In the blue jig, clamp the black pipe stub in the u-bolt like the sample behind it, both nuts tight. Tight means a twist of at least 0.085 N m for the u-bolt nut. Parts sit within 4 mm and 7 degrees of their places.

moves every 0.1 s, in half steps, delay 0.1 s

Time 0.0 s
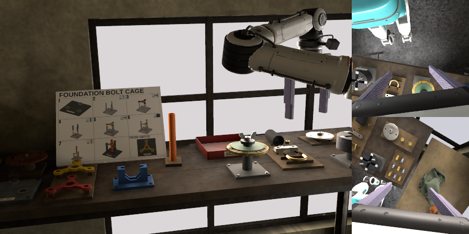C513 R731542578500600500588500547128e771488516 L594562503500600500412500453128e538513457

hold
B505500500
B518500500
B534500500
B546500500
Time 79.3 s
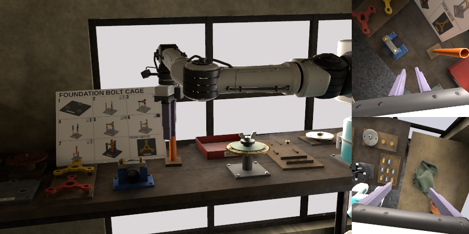C513 R750542583500600500597500523128e772487512 L496583531498600500534500594032e514528458

Re500500498 L611480552e496474543
L609482555500498498500e499464551
L605480557e501466564
L606486559500498498500e506464572
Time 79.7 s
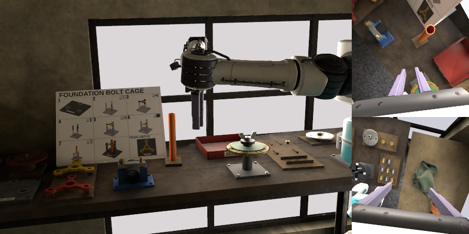C513 R750542583500600500597500523128e772487512 L520578542499600500532500595032e514523466

L604490564499498496500e512462581
L603488566
L601492566500498498500
L599496566
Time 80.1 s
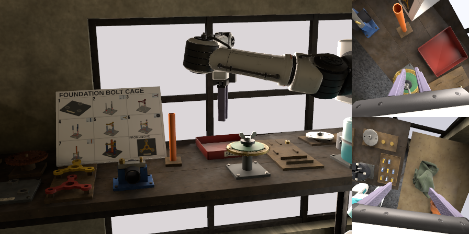C513 R750542583500600500597500523128e772487512 L543576556500600500531501595032e516515484

L599498570502498498500
L599502570e548474590
L597506571502498500500
L595510571
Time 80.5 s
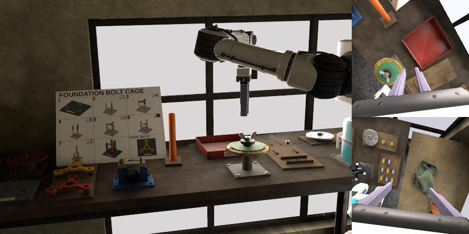C513 R750542583500600500597500523128e772487512 L564576572500600499529501596032e525509505

L596516573502498500500
L594522573e575504582
L593528571502498498500e582506577
L589538570e583516569
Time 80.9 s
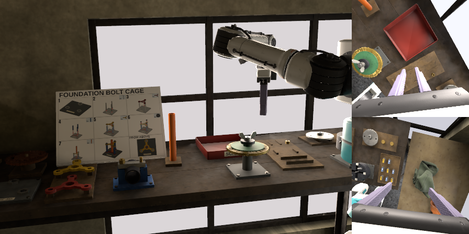C513 R750542583500600500597500523128e772487512 L585580588500600499528501596032e540509524

L587548568502498500500e586530564
L580560563e587538556
L575570558502498500500e588544548
L566578547502498500500
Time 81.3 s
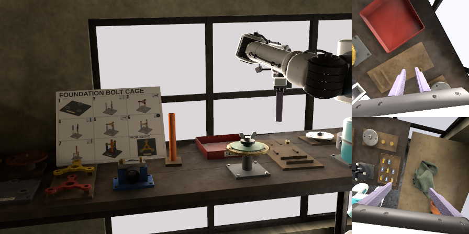C513 R750542583500600500597500523128e772487512 L605591602500600499526501596032e560514539

L552580537
L532564524
L516542512
L505520505
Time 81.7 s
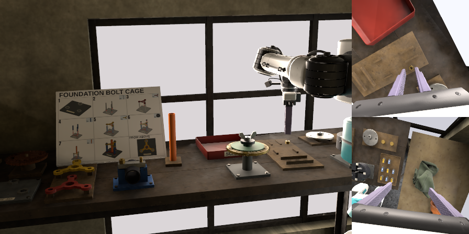C513 R750542583500600500597500523128e772487512 L615606608500600499526501597032e576526545

L500506502502498500500
hold
hold
hold
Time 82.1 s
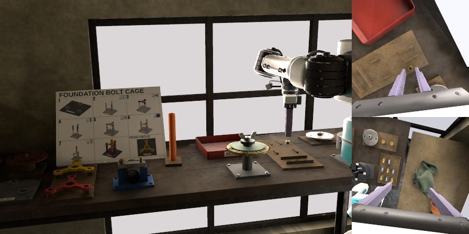C513 R750542583500600500597500523128e772487512 L615608609500600500525500597032e577527546

hold
L498510500
L498520500
L500532500500498500500
L500538500500496500500
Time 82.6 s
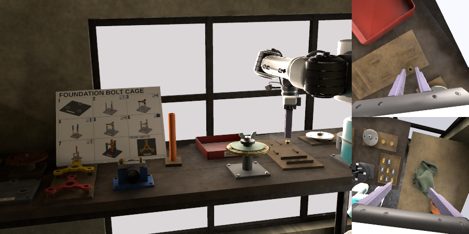C513 R750542583500600500597500523128e772487512 L615610609500600500525500597032e577528546

L500530500
L500520500
L500510500
hold
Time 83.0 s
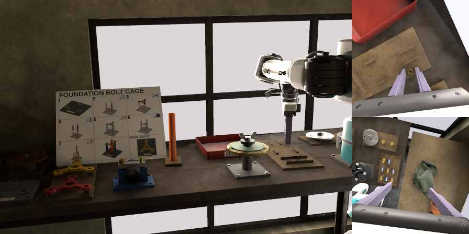C513 R750542583500600500597500523128e772487512 L615616609500600500523500597032e578532546

hold
L500500500500500500468
hold
hold
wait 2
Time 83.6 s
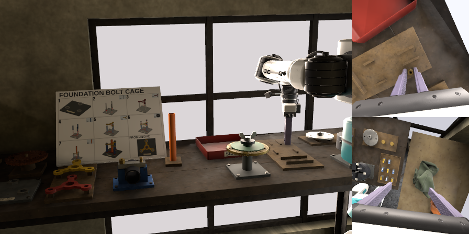C513 R750542583500600500597500523128e772487512 L615617609500600500523500597024e578532546

hold
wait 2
L500482500e500484502
L500462500500496500500e496472499
L493430497500470500500e488452498
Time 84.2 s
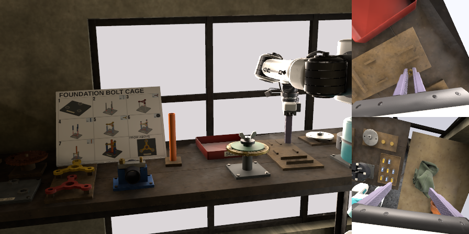C513 R750542583500600500597500523128e772487512 L615614609500600500523500597016e577531546

L488404490500440500500e475438492
L472394476500418500500e455432484
L455398458498406500500e437430471
L437414443498402498500e419434457
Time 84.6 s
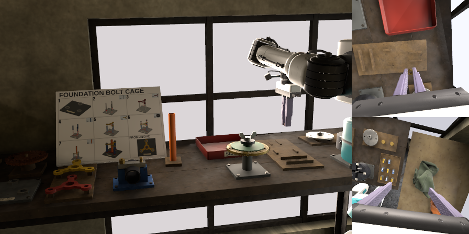C513 R750542583500600500597500523128e772487512 L612597606500600501483499599016e571518544

L425432430498402498500e411440446
L416450423498402500500e410450436
L411462420496400501500e413460428
L407474419496400499500e416470421
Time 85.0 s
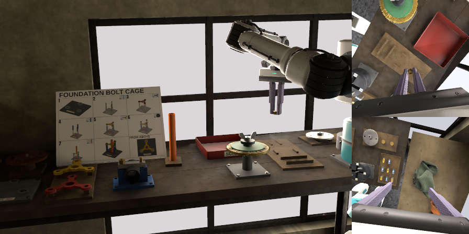C513 R750542583500600500597500523128e772487512 L594580590500600501416499553016e552505532

L406482421498402498500e421478415
L404488421498402500500e428488411
L402494421498402500500e434496407
L398498424498402500500e439506404
